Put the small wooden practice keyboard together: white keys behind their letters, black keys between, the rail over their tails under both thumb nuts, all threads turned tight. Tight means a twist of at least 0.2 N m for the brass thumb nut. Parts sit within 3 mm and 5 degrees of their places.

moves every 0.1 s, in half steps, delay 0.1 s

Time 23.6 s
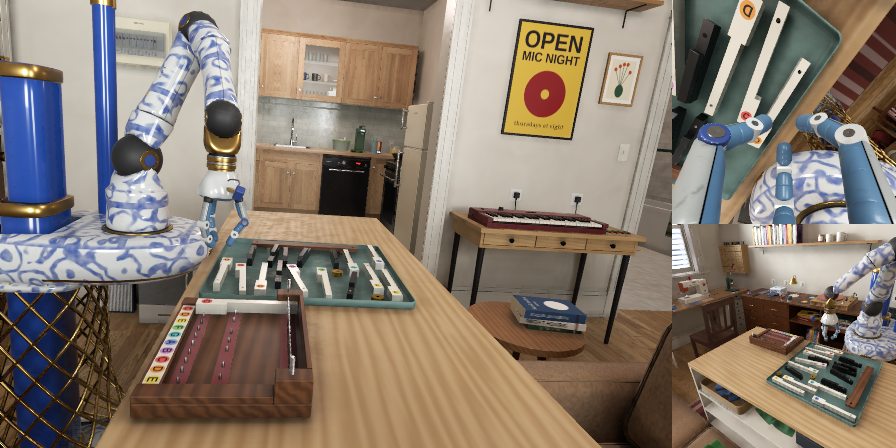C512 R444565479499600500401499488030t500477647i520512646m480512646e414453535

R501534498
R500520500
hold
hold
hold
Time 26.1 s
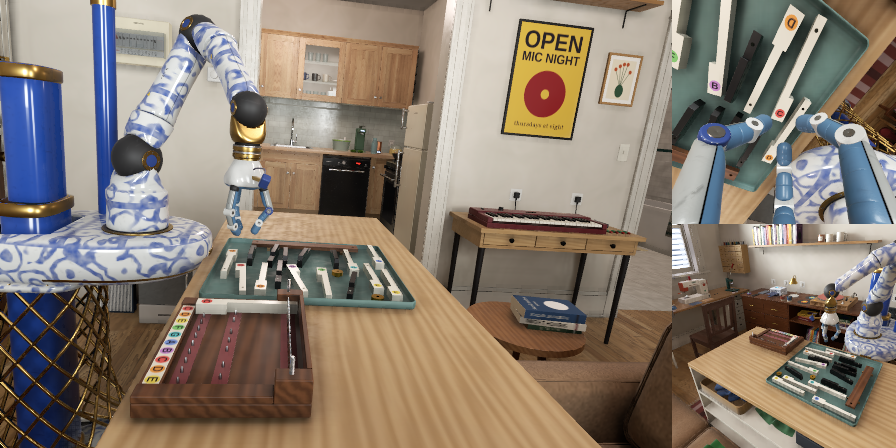C512 R458557484499600500400499490030t500477647i520512646m480512646e415454538

R537548466
R521556481
R509552492497500497500
R503542497
R500524500
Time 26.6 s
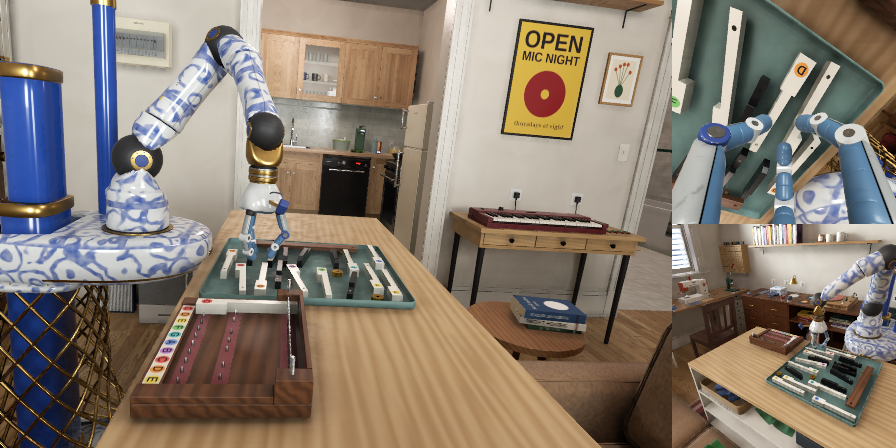C512 R466569476500600501400500491030t500477647i520512646m480512646e431461531

hold
hold
hold
hold
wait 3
R500520503
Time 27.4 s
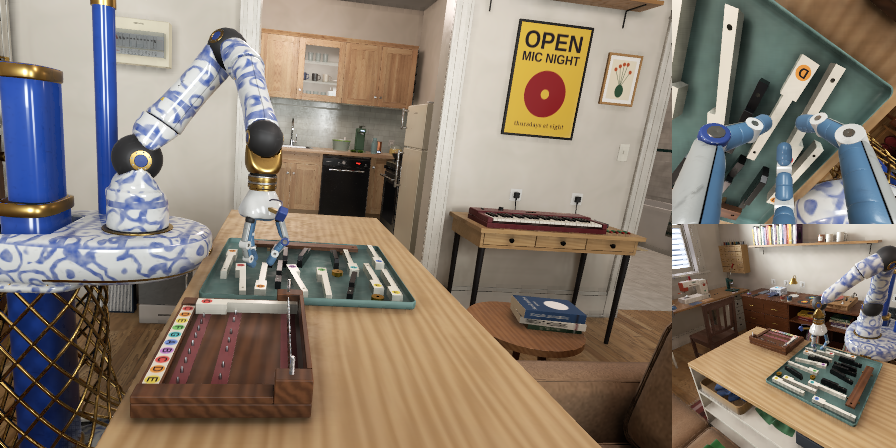C512 R466571476500600500400500491030t500477647i520512646m480512646e432462531

R502536504
R503540503
R502536501
R500528500500500500500
R498518499
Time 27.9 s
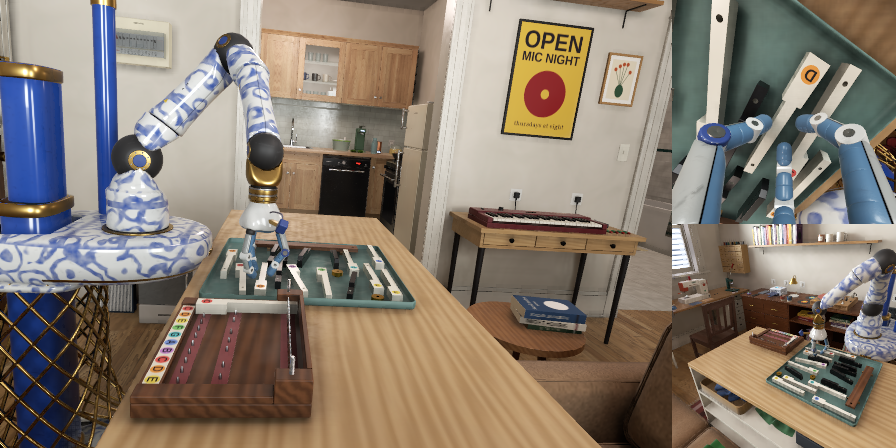C512 R467579476500600500400500491030t500477647i520512646m480512646e436465530

R500510500
hold
hold
Rt500503500i498499500m502499500
Rt500509500i493496500m506496500
Rt500512500i490494500m510494500
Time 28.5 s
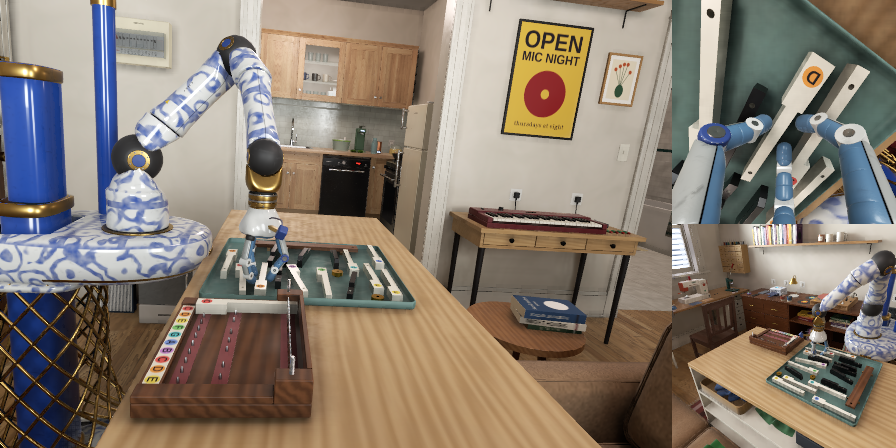C512 R467581476500600500400500491029t500477647i520511646m481512646e438466530

Rt500503499i497498499m502498499
Rt500504497i495496497m505496497
Rt500505496i496496496m504496496
Rt500508497i494495497m506495497
Ri496496498m504496498
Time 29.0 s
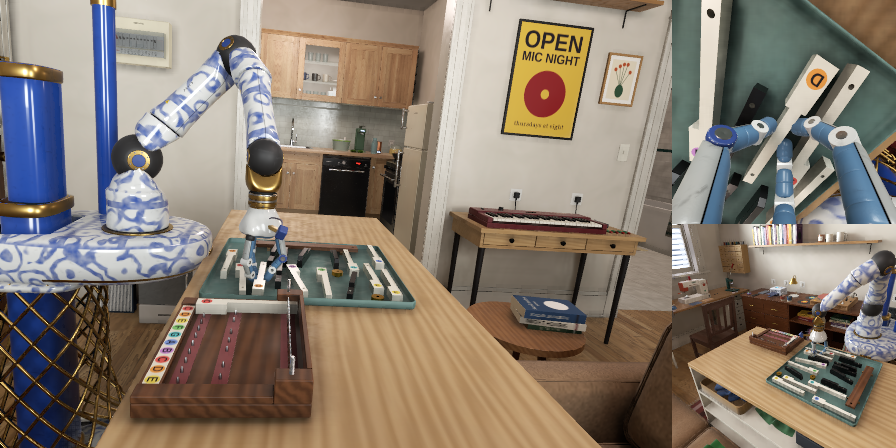C512 R467581476500600500400500491017t500483646i513509646m486509645e438466530

R503502500t500507498
Ri497495499
Ri496496498m504496498
R500498500
R500490500
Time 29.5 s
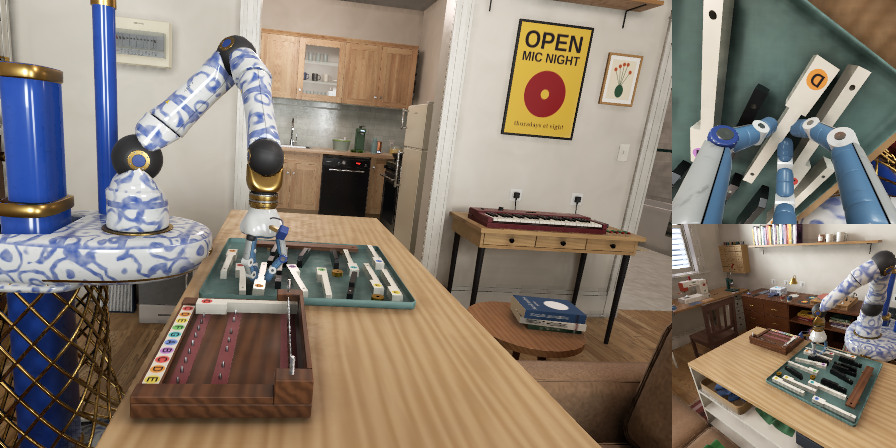C512 R467581476500600500400500491014t500483647i512508646m488509645e438466530

R500478500
R500470500
R500462500
R500460500
R500476500
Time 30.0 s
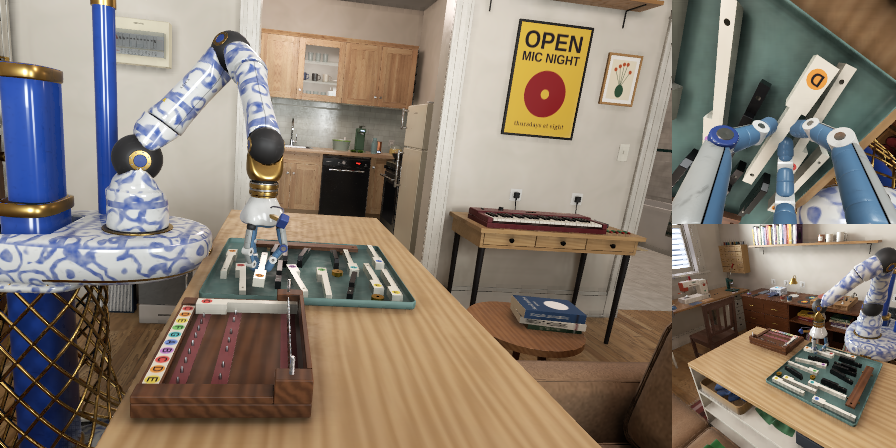C512 R467574477500600500400500491014t500484647i511509645m489509645e433463531

R500494500
hold
hold
R500482497
R501462493500498500500
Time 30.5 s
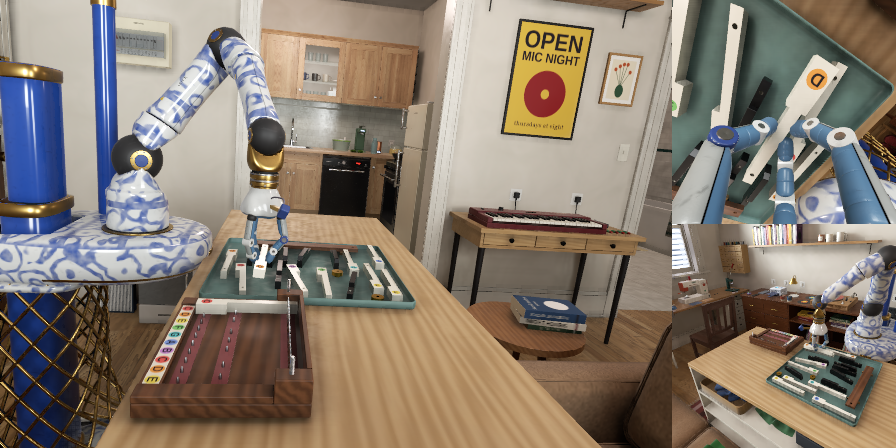C512 R467570477500600500400500491014t500484647i511509645m489509645e431461532

R501446474500482500500
R503444457499460502500
R503462450500430503500
R502484454500406503500
R503498460499394502500e490488454
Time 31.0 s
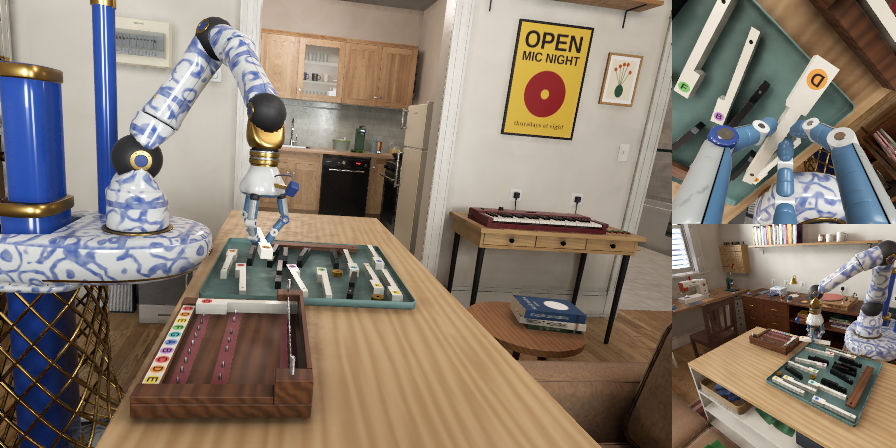C512 R467558469499600500407499464014t500484647i511509645m489509645e426457526

R502500464499392502500
R502502467497392503500
R502502467499392504500
R502502467499392504500
R501502469500392503500
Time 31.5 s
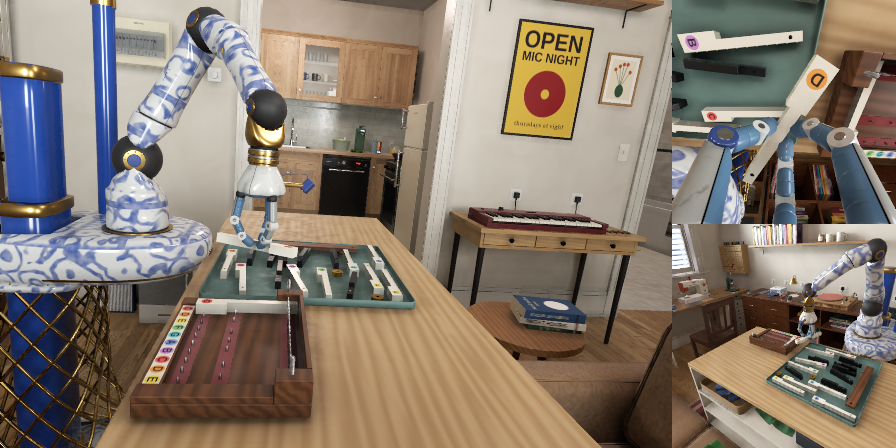C512 R468557459498600498479497402014t500484647i511509645m489509645e424455515

R502502467500392503500
R502502467500394506500
R502502467500392506500
R502502467500392506500
R501502469500392506500
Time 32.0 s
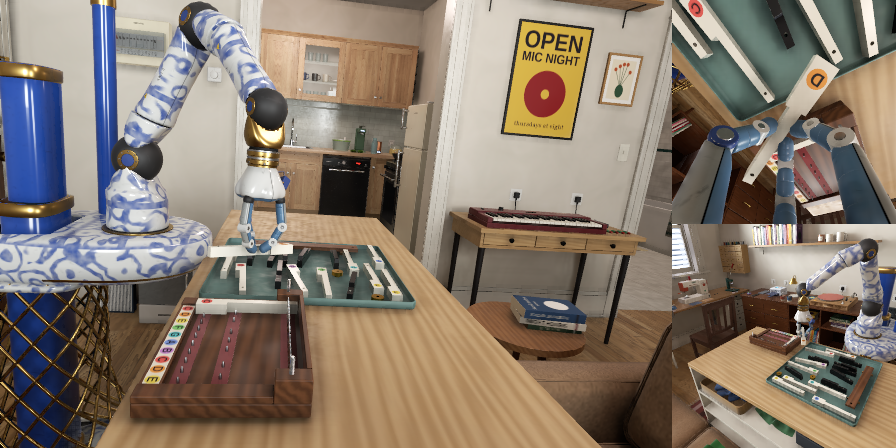C512 R468557451497600496569499428014t500484647i511509645m489509645e424454506

R502502467500390506500
R502502467502392507500
R502502467501392508500e500504479
R501502469501392508500e500504479
R501502469502392507500
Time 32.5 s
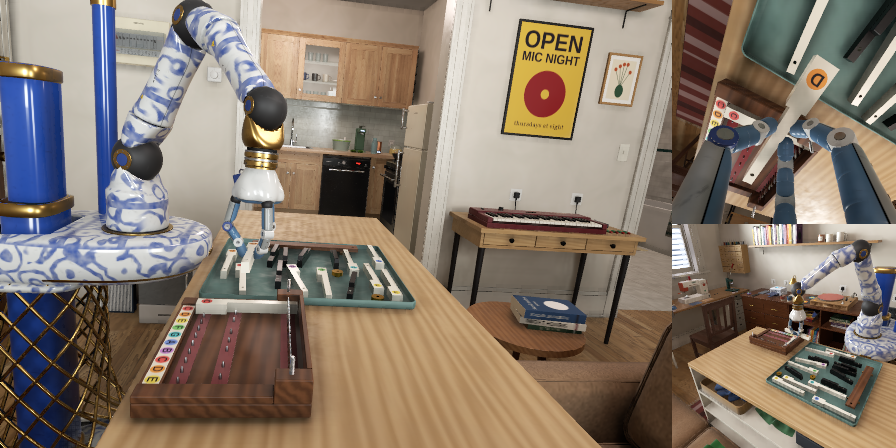C512 R469557442497600494598504518014t500484647i511509645m489509645e423456498

R500502466502392507500
R502502467501392508500
R502502467502394510500
R501506462502396510500
R503518450502412507500
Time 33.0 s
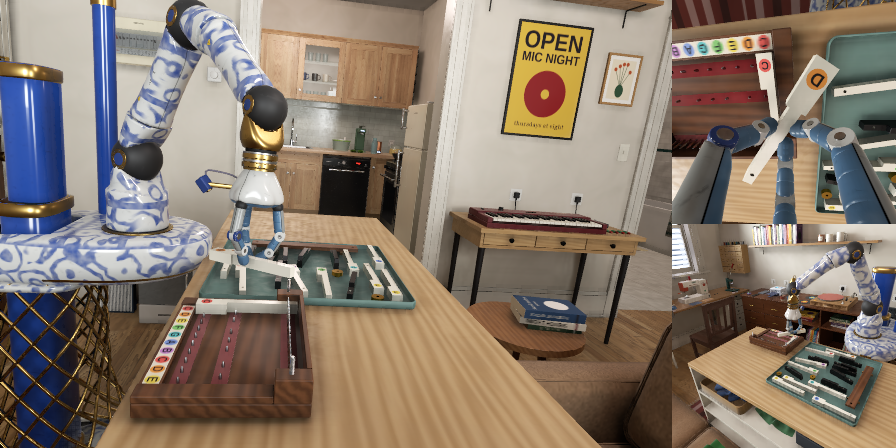C512 R469557434496600493547508588014t500484647i511509645m489509645e423457490

R502532446500432506500
R501542459500462503500
R500542479
R500526494
hold
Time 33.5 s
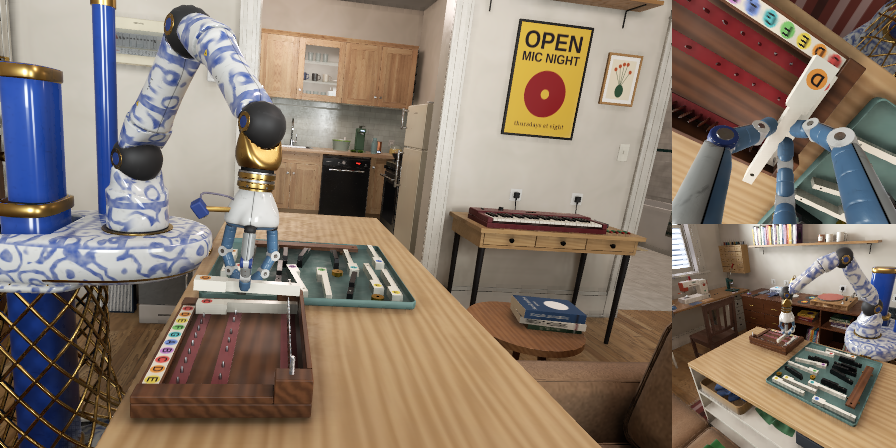C512 R470565423495600492488507599014t500484647i511509645m489509645e426463481

hold
hold
R501506498500498500500
R503508497502496501500
R501510498
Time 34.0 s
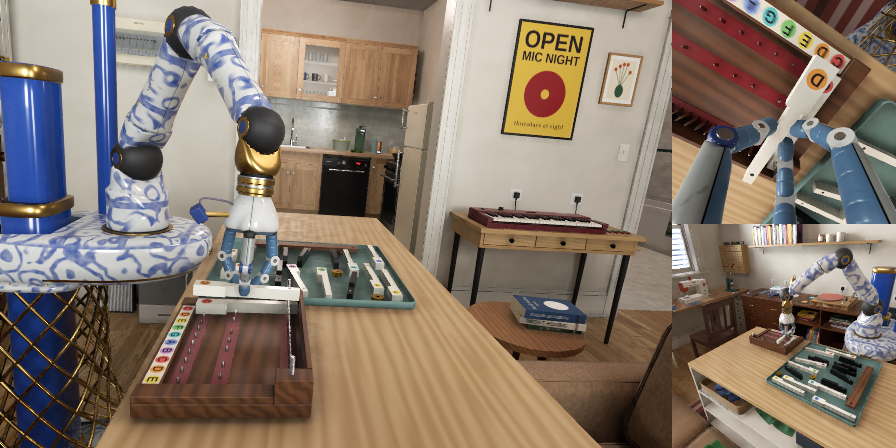C512 R470566423496600492488508599014t500484647i511509645m489509645e426463480

R500510500
R499510502
R500512500
R500514500
R500514500
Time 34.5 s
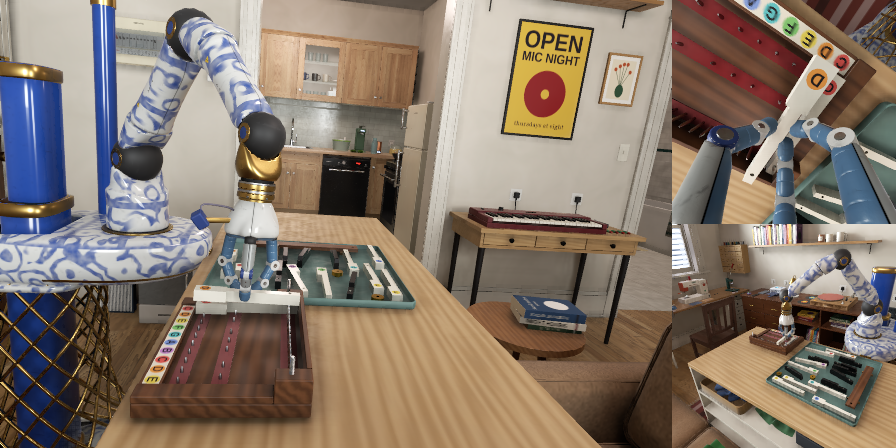C512 R470569422495600492487507599014t500484647i511509645m489509645e427464479

R500514500
R500516500
R499516502500500497500
R499518502
R499518502500502494500
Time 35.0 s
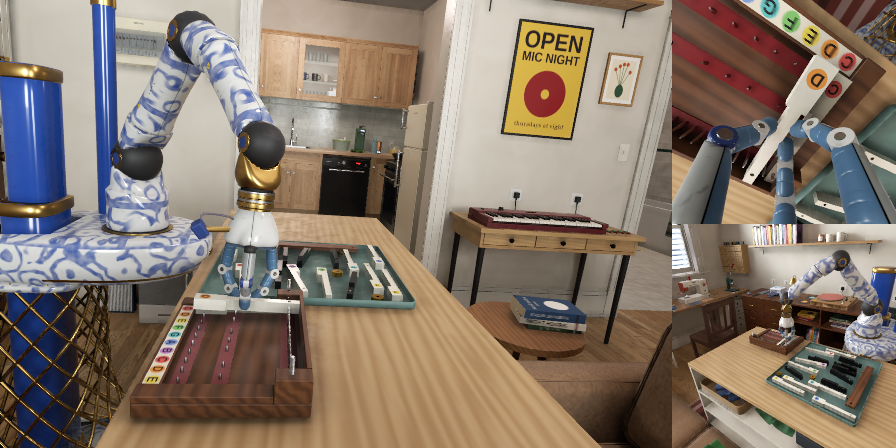C512 R470572422496600492487507599014t500484647i511509645m489509645e428465478

R499518502
R499510502500500497500
hold
R500504500
hold
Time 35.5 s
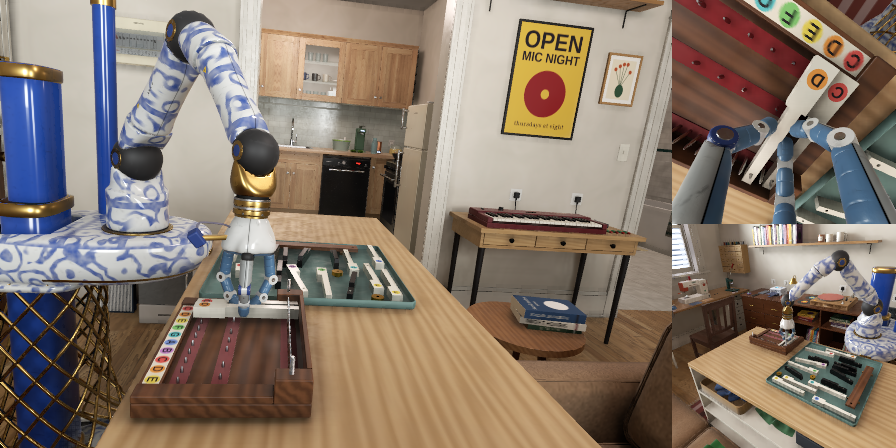C512 R470575422499600492488508599014t500483647i511509645m489508645e428465477

Rt500505498i498497499m502498499
Rt500502499i499499499m501499499
Rt500499500i501500500m499500500
Rt500499500i501501500m499501500
Rt500499499i502501500m498501500
Rt500498499i503502500m497502500
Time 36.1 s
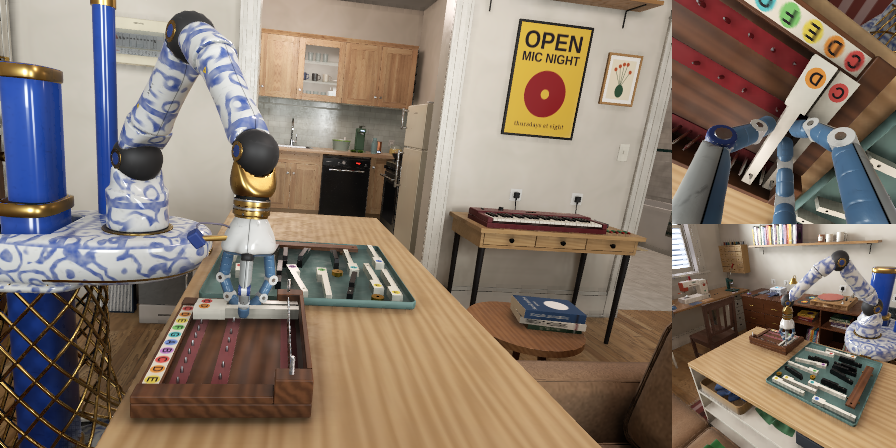C512 R470575422499600492488508599015t500481648i511509645m489508645e428466477

hold
Rt500499500i503502501m496502501
hold
Ri503502501m497503501
Rm497503502
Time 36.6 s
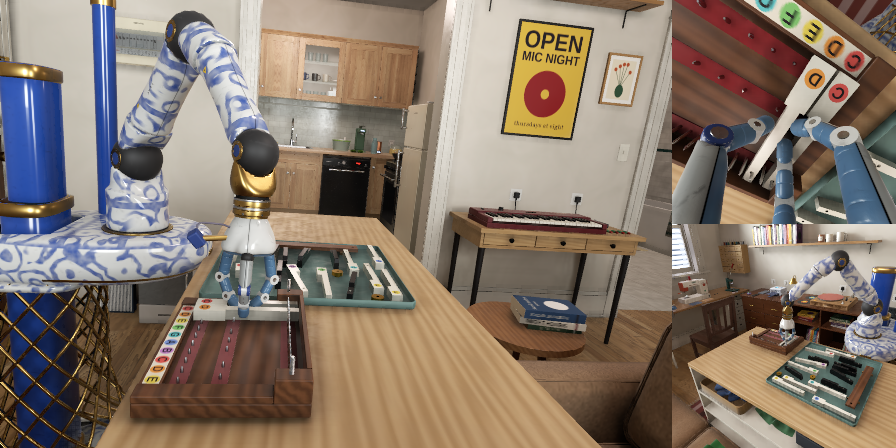C512 R470575422499600492488508599019t500479647i513509645m487509644e428466477

Ri502503501
Ri502503501m497503502
R500500503t500497500i505504501m494505502
R500486503i507504502m491506503
R500470503t500498500i507504502m490506503
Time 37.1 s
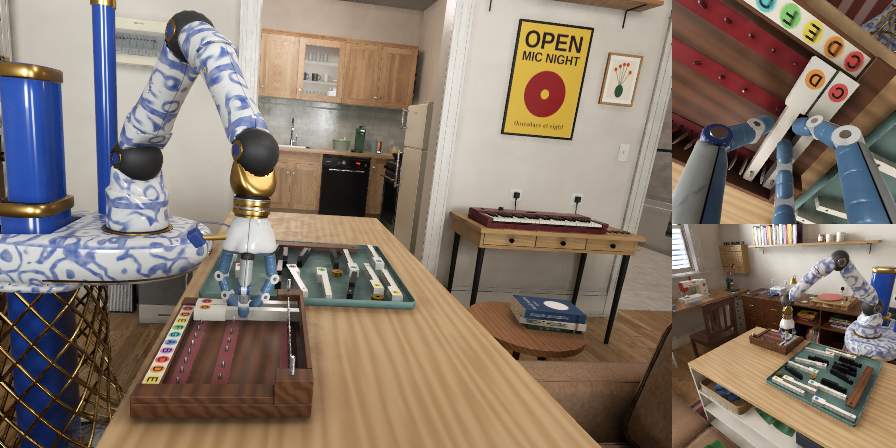C512 R470574422499600492488508599024t500478647i516511645m484510645e428465477

R502454501m492505502
R507446504501502498500i501499500m498501500
R524442518501504498500i499498500m503497500
R542446537500510500500m504497499e503486537
R568464559501532498500m503497499e523496541
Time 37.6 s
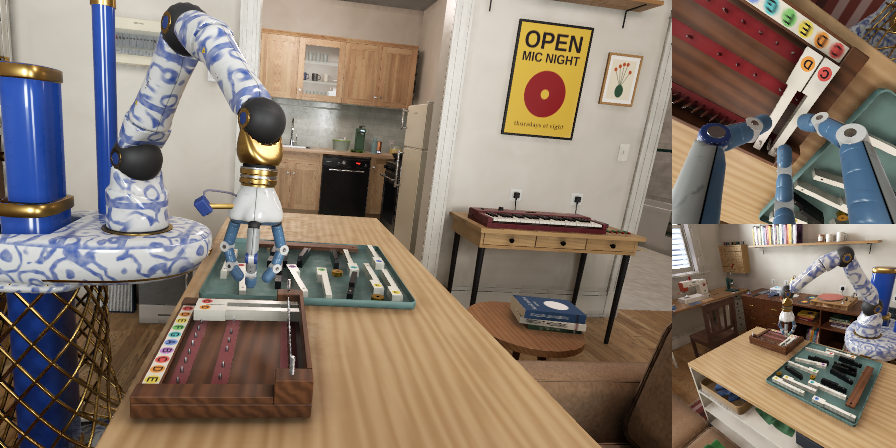C512 R473561425499600492490507599033t500477647i521512647m478513647e424461481

R588488576503554497500
R598500582502568494500m501499500
R603502586504578493500
R601502585504582493500
R601504585504582495500
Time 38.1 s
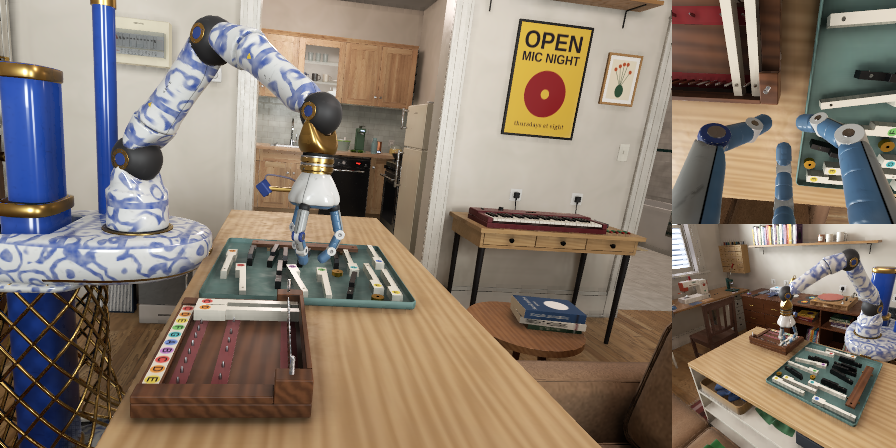C512 R497557446499600495544505590031t500477647i520512647m480511647e434464492

R600504586504582495500
R601502588504584495500
R600502584504582495500
R600504584504578495500
R595514580504560495500
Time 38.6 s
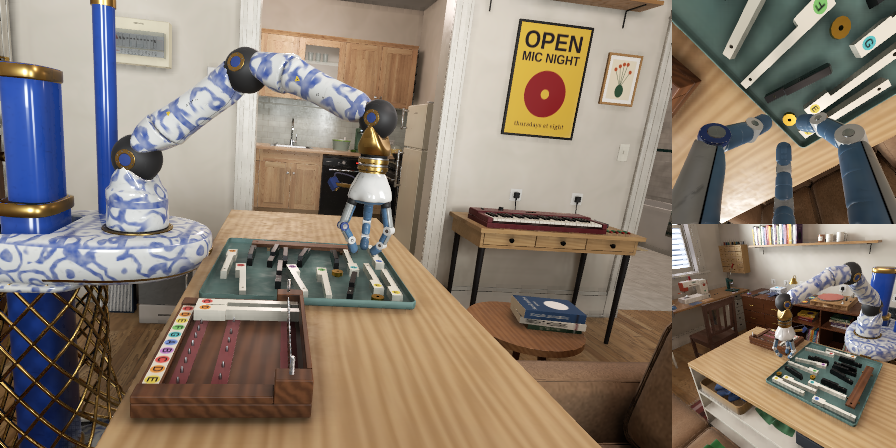C512 R523557469499600498593502536030t500477647i520512647m480511647e450476502

R584524570503542497500
R560544550501522498500
R536560529
R515558510
R503546503
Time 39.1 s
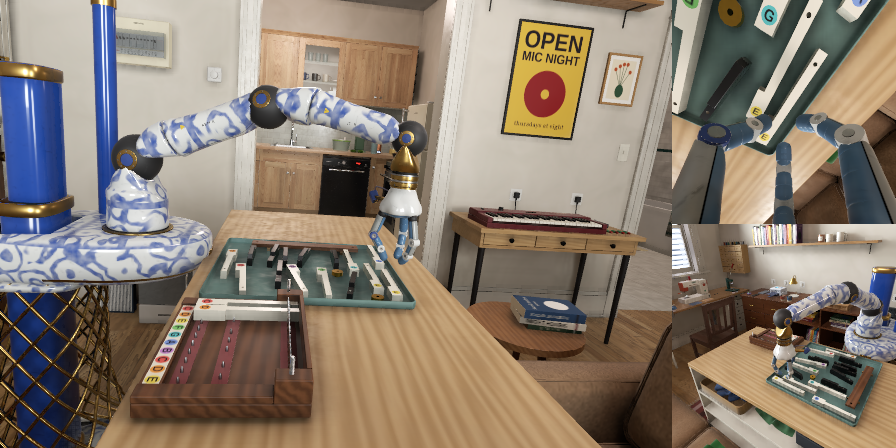C512 R539567484499600499599501510030t500477647i520512647m480511647e462494506

R498528499
hold
hold
hold
R500502500
hold
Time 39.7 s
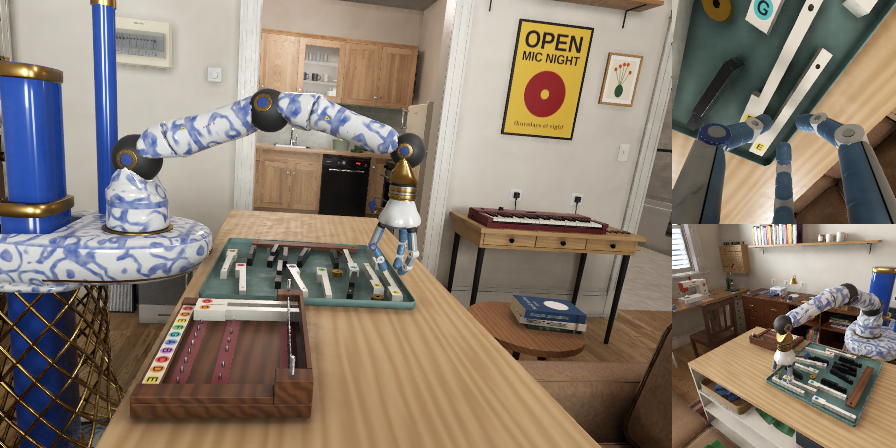C512 R539572484500600500599500511030t500477647i520512647m480511647e463496506

R504510501501502498500
R509518502501504498500
R509522502
R504522501
R500528500
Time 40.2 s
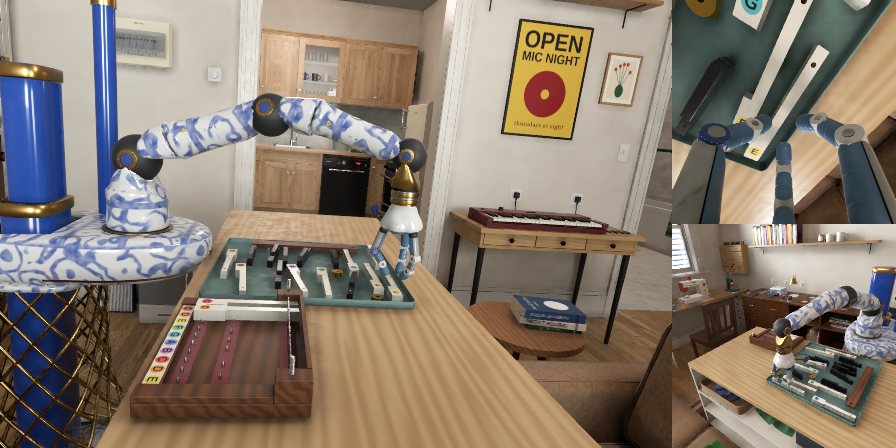C512 R541575484500600500600500509030t500477647i520512647m480511647e464498506

R498530499
R500528500
R500520500
hold
hold
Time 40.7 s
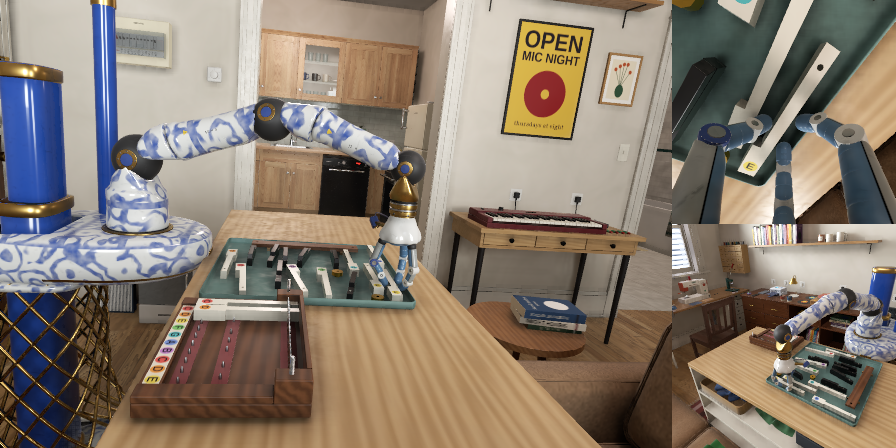C512 R541581484500600500600500509030t500477647i520511647m480511647e464501506

hold
Rt500506500i495498500m505497500
hold
Rt500506500i495497500m505497500
Rt500506500i495497500m505497500
Rt500501499i495497499m501500499
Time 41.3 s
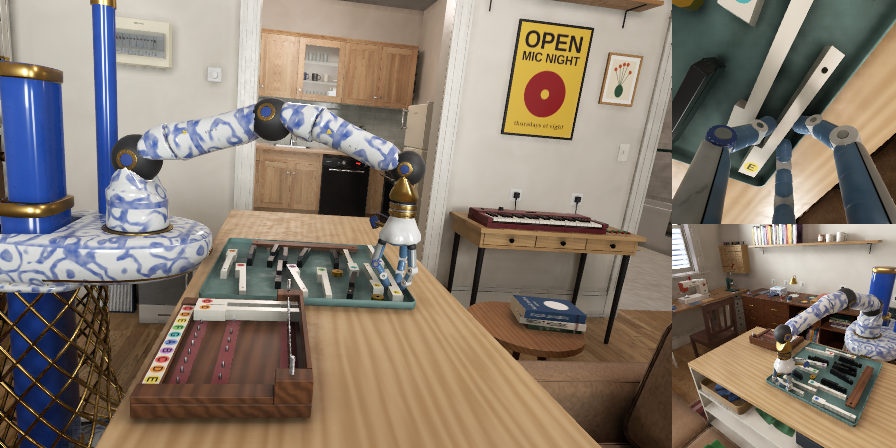C512 R541581484500600500600500509021t500482647i516509647m484509647e464500506

Ri494496499
Ri494496499
Rt500502499i498498499m501499500
Rt500507498i496497497m505496498
Rt500509497i495496496m507495497
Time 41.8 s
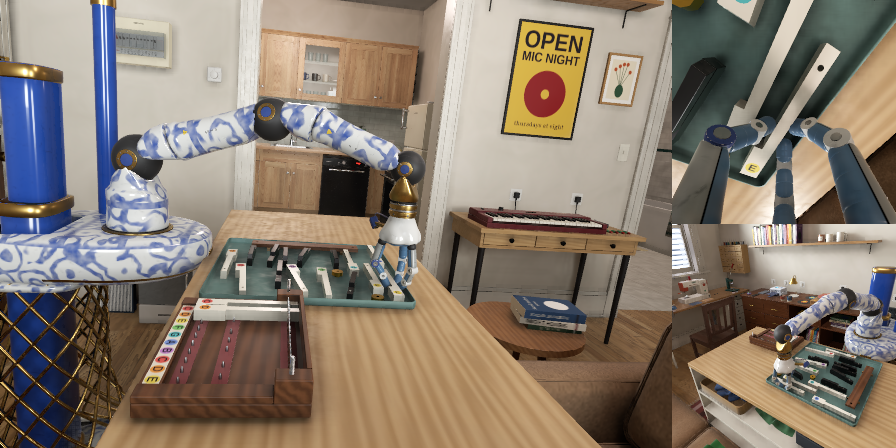C512 R541581484500600500600500509017t500481647i511508647m486509646e464500506

R500500500t500508497
R500494500i495494497
R500484500t500506497i497494497m502496498
R500472500i495495497m504496498
R500464500
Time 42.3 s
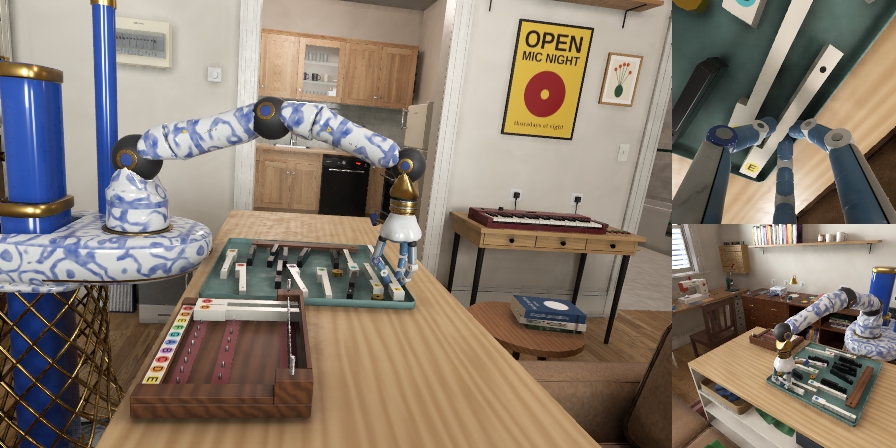C512 R541578484500600500600500509013t500483647i509507646m489508645e464500506

R500458500
R498466499
R498484499
hold
R500502500
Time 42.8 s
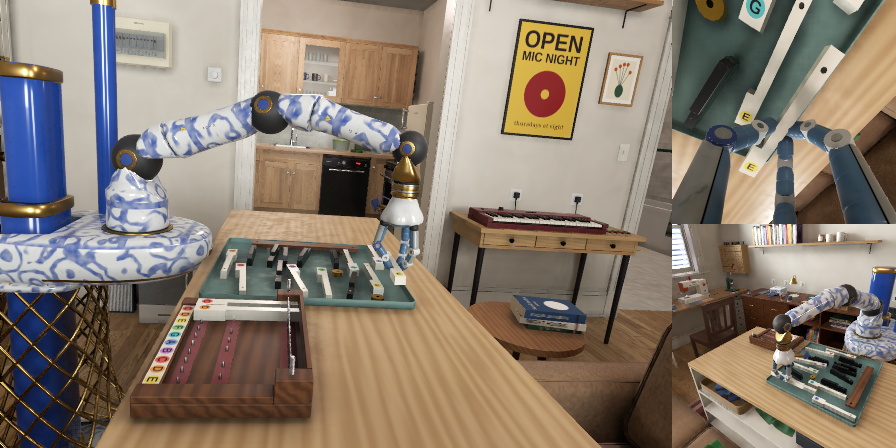C512 R541570484500600500600500509012t500483647i508508645m490508645e463497505

hold
R500492500
R498474499
R486454488500502500500e489472504
R468438470500504500500i497495498m502496498
R445446447502516501500
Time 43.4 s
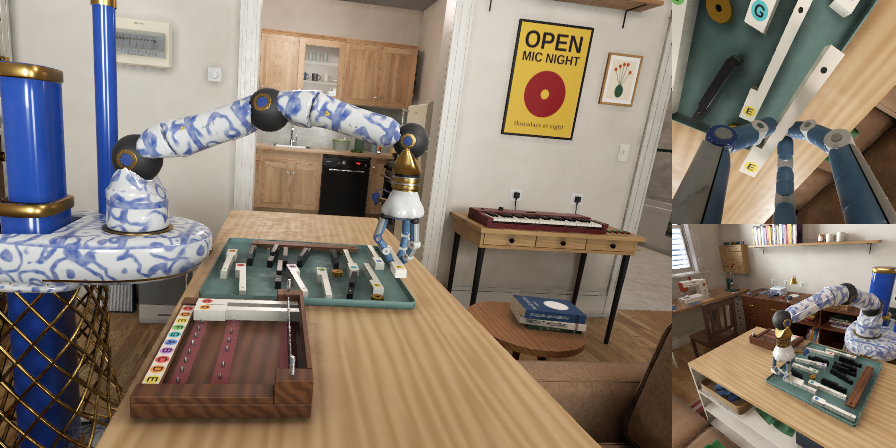C512 R540565483500600500600500508012t500483647i508508645m490508645e462494506

R422472425502534501500
R410494411502552504500
R405500408502566504500
R407500406502572504500
R405502408502574504500
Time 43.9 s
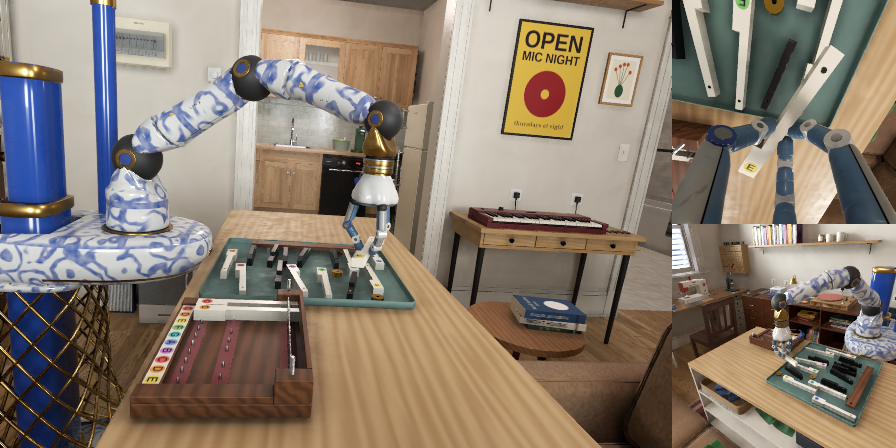C512 R521558464500600502596501473012t500482647i508508645m490507645e452478502

R407502409500574506500
R407502409502576507500
R410502409502574507500
R408502407500574506500i498494498e489500470
R405502408499570507500
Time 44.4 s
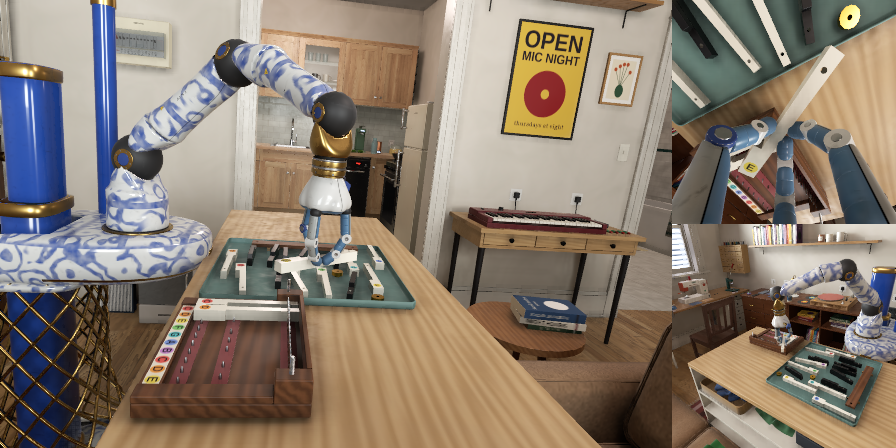C512 R497557439497600505557505418012t500482647i508508645m490507645e446473494

R408502410499562507500
R416512417500546506500i496496497
R431526430500526503500
R451538452499510502500
R474542475
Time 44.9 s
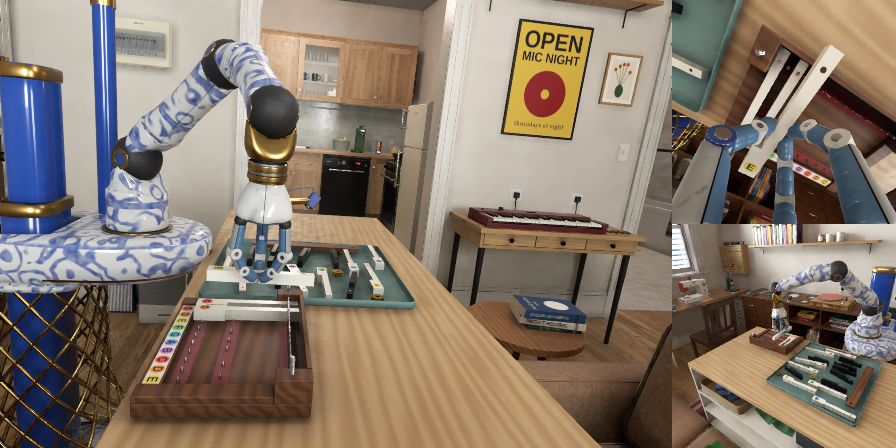C512 R474560417496600507512508401011t500482647i508507645m490507645e444476483

R491534492
hold
hold
Ri498495498m503497498
hold
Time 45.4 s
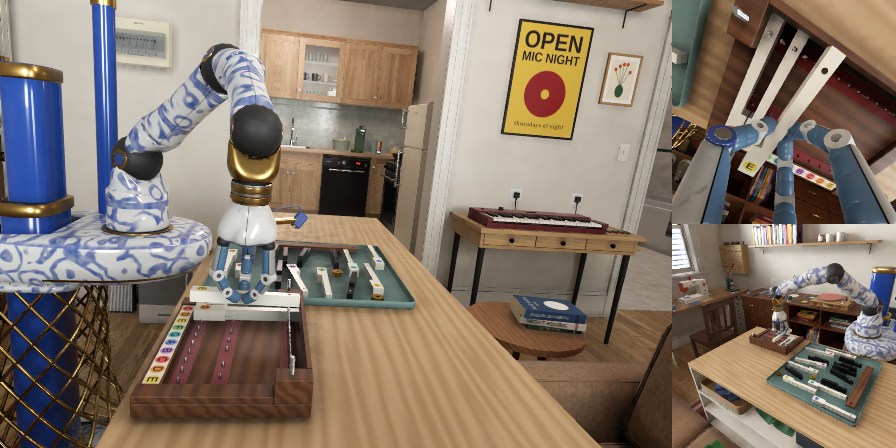C512 R471566413495600506511507401011t500482647i508507645m490507645e444478480

R503504500502498501500
R503508500503494503500
R503510500503494503500
R501510498502496501500
R501510498
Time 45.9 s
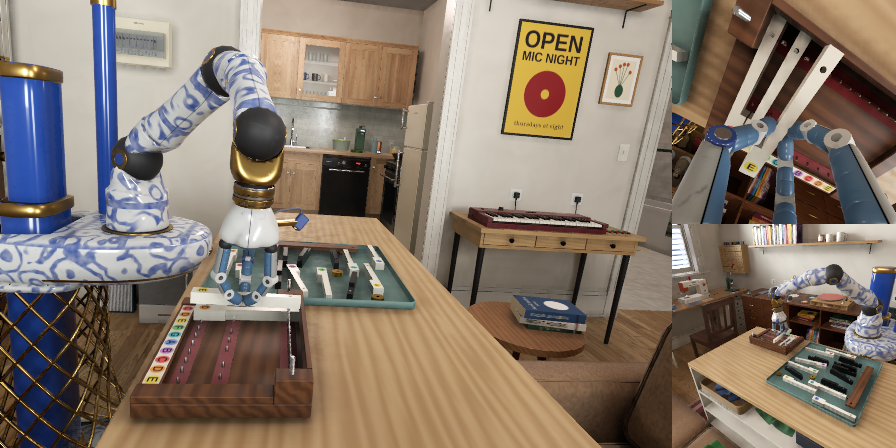C512 R471567413494599508514509401011t500482647i508507645m490507645e445480479

R500512500
R500512500
R500514500
R500514500
R499514502
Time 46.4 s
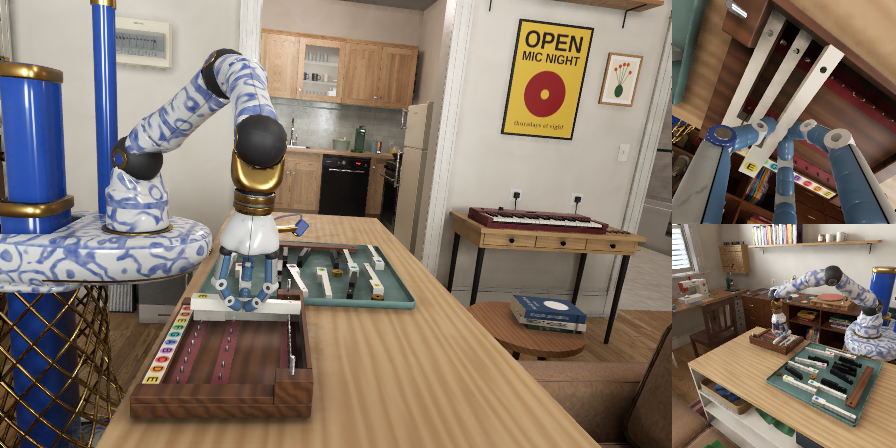C512 R472570413493599508515509402011t500482647i508507645m490507645e445481478

R499516502
R499518502500502497500
R499520502500502494500
R497518500500500494500
R498514499501500496500
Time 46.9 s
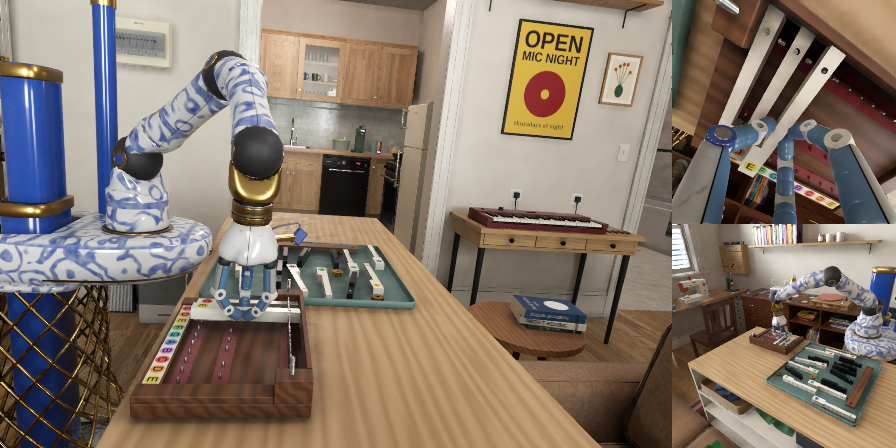C512 R471574413495600508514509401011t500482647i508507645m491507644e446482478

hold
hold
hold
Rt500504498i499497499m501498499
R499504502t500499500i499500500m500499500
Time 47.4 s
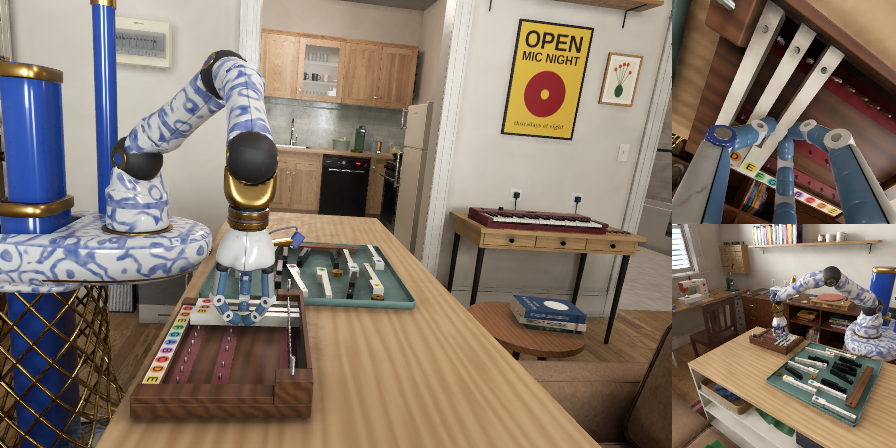C512 R471575413497600509514509401011t500482647i508507645m491507644e445482477

Ri501501500m499501500
Rt500499500i502501500m498501500
Rt500497500i503501500m498501500
Rm498501500
Rt500497500i502500500m498500500
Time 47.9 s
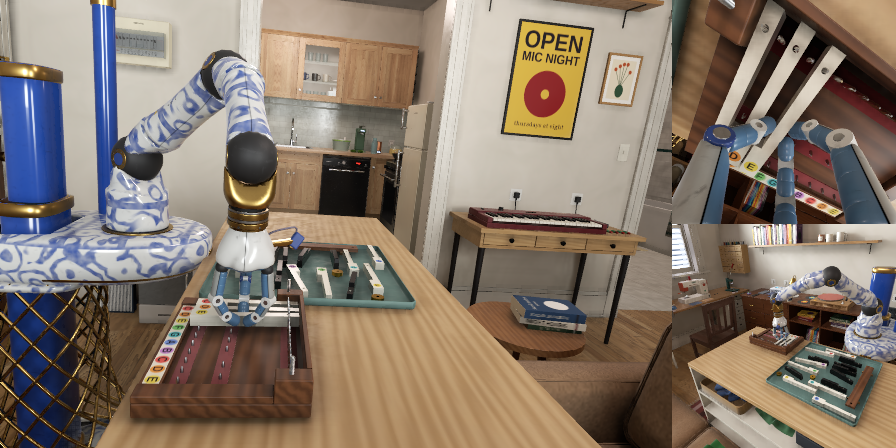C512 R471576413497600509514509401014t500481647i509509645m489509645e445482477

Rt500496501
hold
hold
R502486501t500492502i506502501m496502501
R502468501t500491501i507502501m495502501
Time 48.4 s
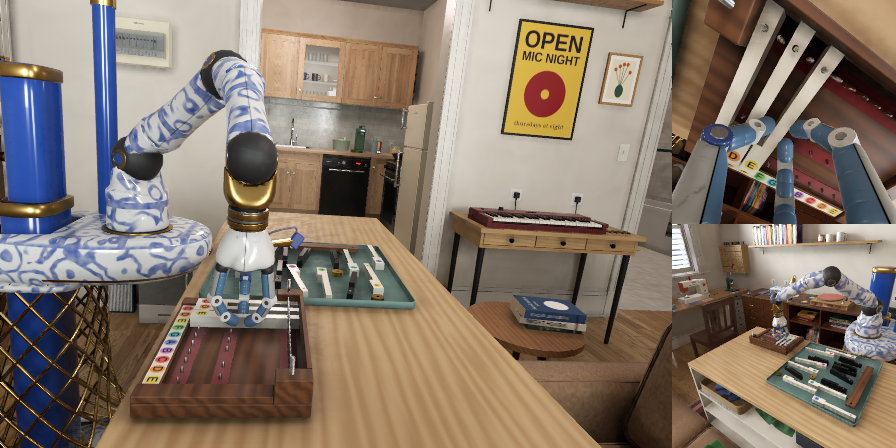C512 R471575413497600509514509401017t500480646i511509645m487509645e445482477

R500454503i507502501m494502502
R502448504t500501500m496501501
R508442518500504500500t500504500
R518442540499512502500i502500500
R533460571497538503500e504468569
